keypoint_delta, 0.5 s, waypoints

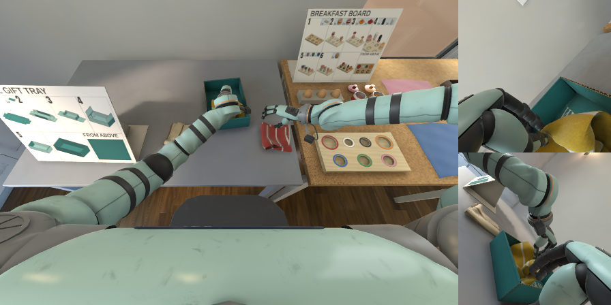R 159 481 363, -36 91 20, -79 -41 46, 47, tips 13 9 105, 18 69 106, 3 69 106. L -10 510 503, -4 92 38, 9 38 -92, 0, tips 13 -35 103, 18 -47 105, 3 -46 104. Base. Head 0 60. Camera 1403, 0 90 43, 100 0 0

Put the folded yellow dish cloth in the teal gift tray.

R500500500i500500500m500500500 L493521539505504485505506486t504472484i498521490m501508496 B500500500
